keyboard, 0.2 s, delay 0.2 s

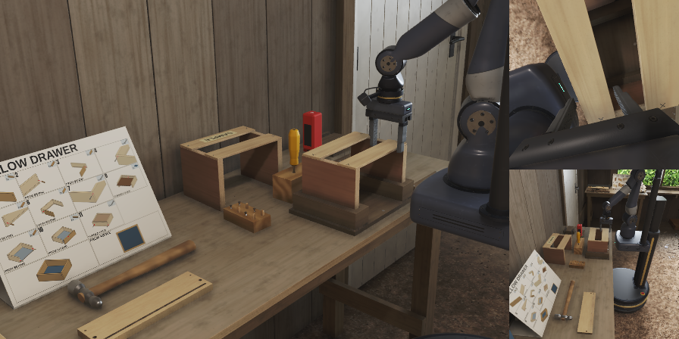R 333 541 1555, -1 100 0, -73 0 68, 72. Base. Camera 714, -1 36 93, 100 3 0

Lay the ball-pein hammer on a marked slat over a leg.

> d1 r22
